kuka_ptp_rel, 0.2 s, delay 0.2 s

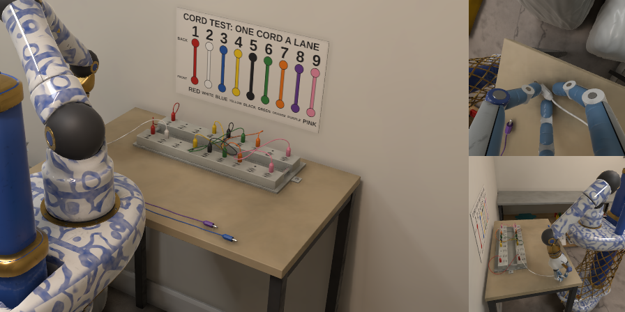R joints -65 56 -38 99 54 62 10, 364 306 17, -32 7 -94, 92 -20 -33, 20, tips 0 -17 146, 16 9 146, -16 9 146. Torso joints 527. Base. Camera -867 -802 940, 78 39 -49, 47 -88 5

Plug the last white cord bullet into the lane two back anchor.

PTP_REL {A1 1.24, A2 0.87, A3 0.84, A4 -1.22, A5 0.13, A6 1.99, A7 0.34}
GRIP(13.0)
SET_thumb({thumb_x 0.0, thumb_y 1.4, thumb_z 0.0})
